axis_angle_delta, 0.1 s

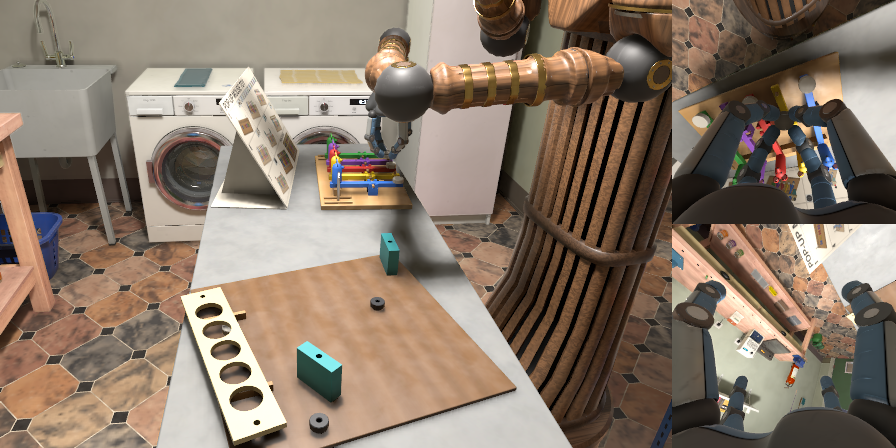R 774 -206 614, 57 3 -82, -1 100 3, 195, tips 0 -110 179, 109 0 179, 0 109 179, -109 0 179. L 401 -221 121, 0 2 -100, -27 96 2, 25, tips 0 23 177, 22 0 177, 0 -22 177, -22 0 177. Base. Camera 897 1077 611, -23 -85 -46, -97 25 3

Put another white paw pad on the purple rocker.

right position: 0.0 -0.1 0.0; middle: 0.0 0.0 0.0; ring: 0.0 0.0 0.0
left position: -2.2 -5.4 0.1; rotation: -0.09 -0.02 1.00 9.5; gripper: 1.0; thumb: 0.0 -0.6 -0.3; index: -0.9 0.0 -0.5; middle: 0.0 0.8 -0.4; ring: 0.9 0.0 -0.5
base: 0.0 0.0 0.0
